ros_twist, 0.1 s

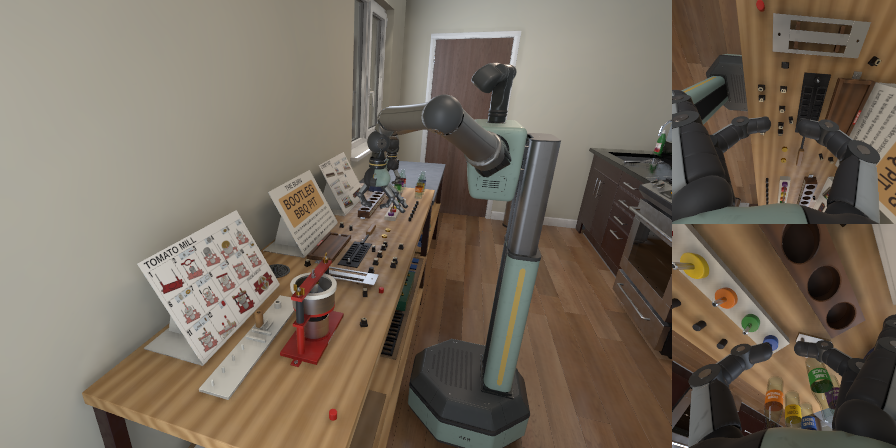R 539 -531 124, -1 0 -100, 84 -54 -1, 22, tips 0 -22 129, 23 102 129, 0 18 130, -23 100 131. L 430 316 254, 0 -1 -100, 100 0 0, 27, tips 0 23 129, 23 -100 131, 0 -21 131, -23 -102 129. Base. Camera 155 1549 676, 30 -88 -36, -94 -33 1

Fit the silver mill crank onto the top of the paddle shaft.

right_twist: {linear: {x: -0.011, y: -0.147, z: -0.081}, angular: {x: 0.00, y: 0.00, z: -0.65}}
right_gripper: {position: 0.024}
right_thumb: {thumb_x: 0.000, thumb_y: 0.000, thumb_z: 0.000}
right_index: {index_x: 0.000, index_y: 0.000, index_z: 0.000}
right_middle: {middle_x: 0.000, middle_y: 0.000, middle_z: 0.000}
right_ring: {ring_x: 0.000, ring_y: -0.011, ring_z: 0.012}
left_twist: {linear: {x: 0.000, y: 0.000, z: 0.000}, angular: {x: 0.00, y: 0.00, z: 0.00}}
left_gripper: {position: 0.027}
left_thumb: {thumb_x: 0.000, thumb_y: 0.000, thumb_z: 0.000}
left_index: {index_x: 0.000, index_y: 0.000, index_z: 0.000}
left_middle: {middle_x: 0.000, middle_y: 0.000, middle_z: 0.000}
left_ring: {ring_x: 0.000, ring_y: 0.000, ring_z: 0.000}
cmd_vel: {linear: {x: 0.000, y: 0.000}, angular: {z: 0.00}}
